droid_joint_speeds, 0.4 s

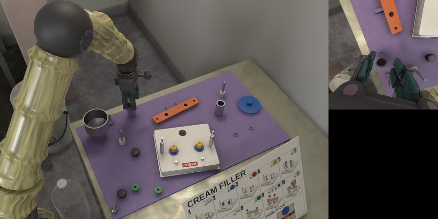R joints 149 5 15 114 -20 -39 87, 669 -129 109, 0 -1 -100, -87 -49 1, 48. Torso joints 519. Base. Camera 27 -761 1132, 51 38 -77, 59 -81 0

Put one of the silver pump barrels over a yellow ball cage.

[-0.03, -0.02, 0.01, -0.02, 0.02, 0.01, 0.02, 0.57, -0.001, 0.000, 0.000, 0.000]
